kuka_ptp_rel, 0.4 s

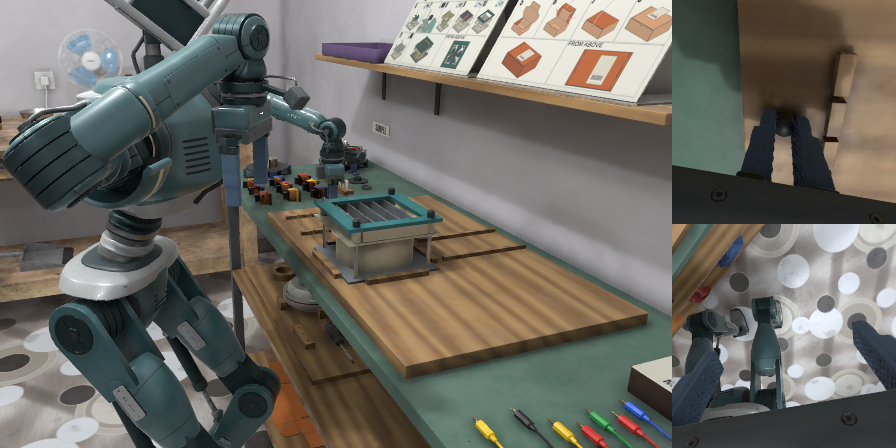R joints 113 68 -75 126 -60 113 -114, 299 -268 1099, 0 0 -100, 0 -100 0, 110. L joints 74 105 -92 117 -95 72 35, 274 492 840, 0 0 -100, 38 -93 0, 15. Torso joints 349. Base. Camera 586 -1072 1333, -18 93 -33, 98 19 1

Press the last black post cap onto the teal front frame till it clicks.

L: PTP_REL {A1 1.18, A2 -0.30, A3 4.87, A4 4.62, A5 1.46, A6 5.63, A7 0.92}
L: GRIP(0.0)
